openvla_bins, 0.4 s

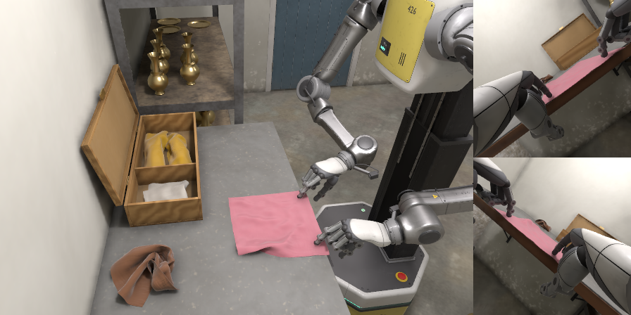R 232 124 1067, -50 81 32, -75 -22 -62, 46, tips 12 8 134, 17 94 135, 7 47 80, -11 43 71. L 256 243 913, -56 65 51, 83 45 34, 47, tips 12 -8 134, 16 -95 135, 7 -47 80, -11 -43 72. Base. Camera 742, 0 -79 -61

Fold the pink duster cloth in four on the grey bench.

135 128 128 128 128 128 106 128 128 128 128 128 128 128 128 128 128 128 128 135 128 129 128 128 128 110 128 128 128 128 128 128 128 128 128 128 128 128 128 128 128
